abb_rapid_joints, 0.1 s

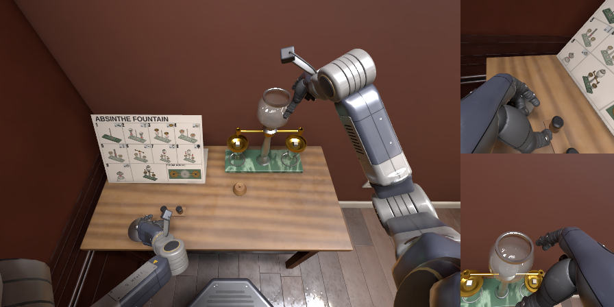R joints 33 54 -49 103 23 -93 59, 578 -173 438, 21 26 -94, 91 -41 9, 95, tips 15 -8 124, 23 102 126, 7 102 125, -10 40 66, -21 39 60. L joints -57 -23 17 85 -52 -71 169, 373 261 77, 70 0 -71, 0 -100 0, 26, tips 15 -18 124, 15 -75 126, 6 -44 74, -10 -40 66, -22 -39 60. Torso joints 803. Base. Head 0 54. Camera 106 0 834, 59 0 -81, 0 -100 0
T_ROB_R: MoveAbsJ [33.3,53.7,-48.7,102.6,22.6,-93.3,58.7], vmax, fine, tool0;
T_ROB_R: g_MoveTo 95.0;
T_ROB_R: Set_thumb [15.0,-8.1,124.0];
T_ROB_R: Set_index [23.5,101.8,125.6];
T_ROB_R: Set_middle [6.6,102.0,125.2];
T_ROB_R: Set_ring [-10.0,40.3,66.0];
T_ROB_R: Set_little [-21.4,38.8,59.6];
T_ROB_L: MoveAbsJ [-57.1,-23.4,16.6,85.1,-52.4,-71.2,169.4], vmax, fine, tool0;
T_ROB_L: g_MoveTo 26.1;
T_ROB_L: Set_thumb [15.4,-18.2,124.1];
T_ROB_L: Set_index [15.1,-74.9,125.7];
T_ROB_L: Set_middle [6.2,-43.6,74.3];
T_ROB_L: Set_ring [-10.0,-40.4,65.8];
T_ROB_L: Set_little [-21.5,-39.0,59.5];
Set_torso [802.5];
Set_base [0.0,0.0,0.0];
Set_head [0.1,53.9];

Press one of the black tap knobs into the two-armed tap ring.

T_ROB_R: MoveAbsJ [35.8,44.2,-50.7,111.2,15.0,-93.4,66.2], vmax, fine, tool0;
T_ROB_R: g_MoveTo 95.1;
T_ROB_R: Set_thumb [14.9,-8.7,124.1];
T_ROB_R: Set_index [23.5,101.9,125.4];
T_ROB_R: Set_middle [6.7,102.7,125.2];
T_ROB_R: Set_ring [-10.1,40.4,66.1];
T_ROB_R: Set_little [-20.7,38.7,58.8];
T_ROB_L: MoveAbsJ [-57.1,-23.4,16.7,85.1,-52.4,-71.2,169.3], vmax, fine, tool0;
T_ROB_L: g_MoveTo 25.8;
T_ROB_L: Set_thumb [15.5,-18.2,124.1];
T_ROB_L: Set_index [15.0,-75.0,125.6];
T_ROB_L: Set_middle [6.6,-43.8,73.6];
T_ROB_L: Set_ring [-10.1,-40.4,65.8];
T_ROB_L: Set_little [-21.3,-39.0,59.6];
Set_base [0.0,-0.1,0.0];
Set_head [0.3,53.9];
